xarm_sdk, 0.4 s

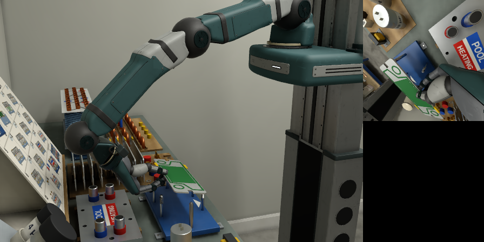R 473 117 111, -97 -21 -8, 8 -1 -100, 0, tips 15 40 124, 22 54 125, 4 55 124. Base. Camera 717 1021 526, -30 -91 -28, -95 31 0
arm.set_servo_cartesian([472.6, 117.2, 110.7, -94.6, 1.5, 102.3])
arm.set_gripper_position(0)
arm.move_thumb(15.3, 40.0, 124.1)
arm.move_index(21.8, 53.7, 125.0)
arm.move_middle(3.6, 54.7, 124.3)
base.move(0.0, 0.0, 0.0)

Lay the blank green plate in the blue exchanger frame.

arm.set_servo_cartesian([472.0, 115.2, 102.5, -95.7, 1.1, 102.7])
arm.set_gripper_position(3)
arm.move_thumb(16.4, 54.0, 119.0)
arm.move_index(20.7, 45.2, 121.9)
arm.move_middle(4.0, 50.1, 122.1)
